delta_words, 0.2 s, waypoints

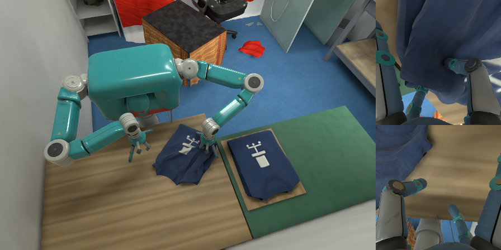R -235 995 453, 8 100 -5, -88 10 47, 51, tips 0 -32 123, 96 0 108, 0 32 123, -96 0 108. L 109 1106 510, -1 100 0, -81 -1 -59, 29, tips 0 22 123, 93 0 112, 0 -21 123, -93 0 112. Base. Camera 1132, 0 86 50, 100 0 0

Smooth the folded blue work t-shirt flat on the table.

R right 0t500499500i499500501m500500500r500500500 L up 12 open 7t500502500i503500497m500496501r496500497 B500500500
